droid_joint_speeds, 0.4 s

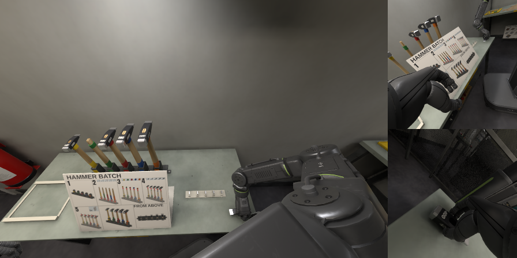R joints 31 66 -90 99 87 -64 -133, 185 -326 17, 0 0 -100, -94 33 0, 21, tips 13 22 105, 20 56 105, 5 56 105, -9 34 54, -18 33 49. L joints 16 90 -44 87 136 -67 -70, 341 443 236, -34 -18 -92, -57 82 4, 23, tips 13 -21 105, 20 -58 105, 5 -57 105, -8 -34 55, -18 -33 49. Torso joints 807. Base. Head -25 44. Camera 126 -34 761, 65 -31 -70, -43 -90 0

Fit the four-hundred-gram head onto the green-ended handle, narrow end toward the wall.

[0.03, 0.07, 0.01, 0.11, 0.00, -0.04, 0.04, 0.92, 0.000, 0.003, -0.002, 0.000, 0.000, 0.000, 0.000, 0.000, 0.000, 0.000, 0.000, -0.004, 0.003, 0.003, -0.006, 0.00, 0.00, 0.00, 0.00, 0.00, 0.00, 0.00, 0.71, 0.000, 0.000, 0.000, 0.000, 0.000, 0.000, 0.000, 0.000, 0.000, 0.000, 0.000, 0.000, 0.000, 0.000, 0.000, 0.000, 0.000, 0.000, 0.000, 0.00, 0.00]
